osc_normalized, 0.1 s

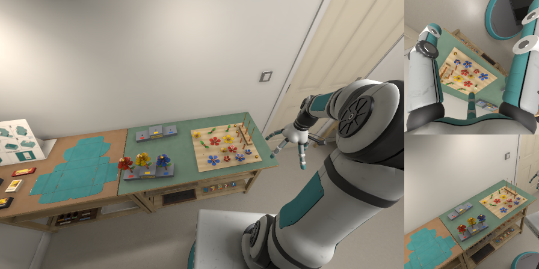R 468 -186 354, 0 0 -100, 0 100 0, 158, tips 0 -90 147, 113 -37 129, 53 73 147, -53 73 147, -113 -37 129. Base. Camera 16 188 954, 65 4 -76, 6 -100 0

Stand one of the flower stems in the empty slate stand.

[0.003, 0.002, -0.001, -0.001, 0.004, 0.000, -1.00, 0.000, 0.000, 0.000, 0.000, 0.000, 0.000, 0.000, 0.000, 0.000, 0.000, 0.000, 0.000, 0.000, 0.000, 0.000, 0.123, 0.091, 0.039]
